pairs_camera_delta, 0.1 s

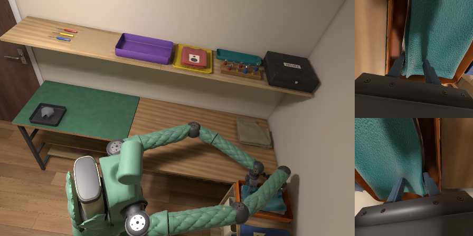R 710 540 1679, -3 84 54, 10 -54 84, 46. L 508 506 1671, -13 83 54, -7 54 -84, 46. Base. Camera 1547, 15 -67 -73

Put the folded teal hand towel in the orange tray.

R: position x=+1 y=-1 z=+1 | L: position x=+0 y=-2 z=+1 | base forward=+0 left=+0 turn_left=+0.0
